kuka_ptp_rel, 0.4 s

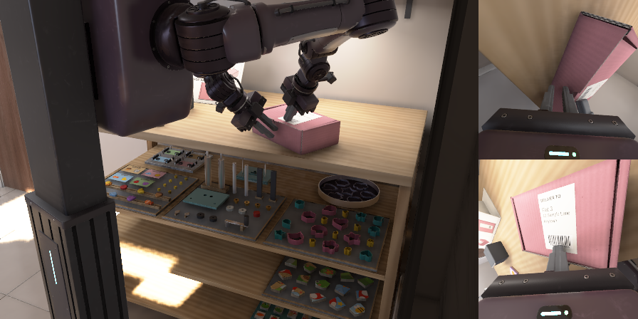R joints 102 36 -118 95 -35 12 -12, 565 -46 86, 20 50 -84, -18 -83 -53, 0. L joints 82 35 -109 111 -24 -39 49, 521 -18 46, 60 -41 -69, 78 10 62, 16. Torso joints 734. Base. Camera -469 -795 506, 68 62 -40, 67 -74 0

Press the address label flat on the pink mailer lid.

R: PTP_REL {A1 5.46, A2 3.17, A3 2.14, A4 3.70, A5 -4.93, A6 2.53, A7 2.93}
R: GRIP(40.0)
L: PTP_REL {A1 5.67, A2 5.33, A3 4.00, A4 7.59, A5 -9.99, A6 1.71, A7 7.00}
L: GRIP(49.8)
